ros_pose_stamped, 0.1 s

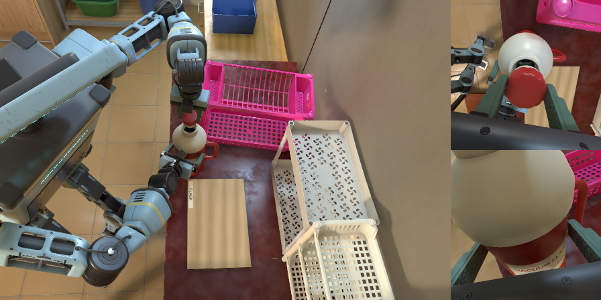R 309 325 132, -9 90 -42, 100 9 -2, 107. L 308 351 314, -1 1 -100, 97 26 -1, 49. Base. Camera 627 -236 1211, -15 50 -85, 90 43 9
right_pose: {position: {x: 0.3089, y: 0.3248, z: 0.1325}, orientation: {x: -0.572, y: -0.619, z: -0.356, w: 0.403}}
right_gripper: {position: 0.1075}
left_pose: {position: {x: 0.3076, y: 0.3512, z: 0.3136}, orientation: {x: -0.608, y: -0.794, z: 0.000, w: 0.006}}
left_gripper: {position: 0.0494}
base: {forward: 0.0000, left: 0.0000, turn_left: 0.000}

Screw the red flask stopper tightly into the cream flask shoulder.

right_pose: {position: {x: 0.3089, y: 0.3248, z: 0.1326}, orientation: {x: -0.572, y: -0.619, z: -0.357, w: 0.403}}
right_gripper: {position: 0.0978}
left_pose: {position: {x: 0.3074, y: 0.3513, z: 0.3134}, orientation: {x: -0.606, y: -0.795, z: 0.000, w: 0.005}}
left_gripper: {position: 0.0395}
base: {forward: -0.0001, left: 0.0002, turn_left: 0.000}
